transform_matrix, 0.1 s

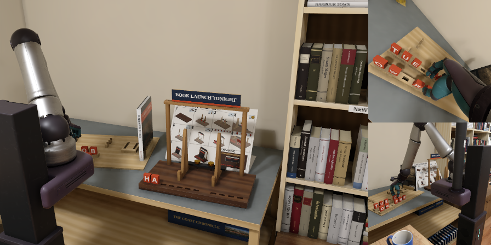R 444 274 102, -1 -1 -100, 97 24 -1, 33, tips 15 23 124, 24 70 125, 7 71 125, -10 41 66, -21 39 59. Base. Camera -788 -826 802, 86 35 -36, 38 -93 -1
matrix: -0.238 0.971 -0.007 0.444 0.971 0.238 -0.008 0.274 -0.006 -0.009 -1.000 0.102; gripper: 0.033; thumb: 0.015 0.023 0.124; index: 0.024 0.070 0.125; middle: 0.007 0.071 0.125; ring: -0.010 0.041 0.066; little: -0.021 0.039 0.059
base: 0.000 0.000 0.000

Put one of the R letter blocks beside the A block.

matrix: -0.241 0.970 -0.001 0.442 0.970 0.241 -0.003 0.281 -0.003 -0.002 -1.000 0.082; index: 0.023 0.071 0.125; ring: -0.010 0.040 0.065
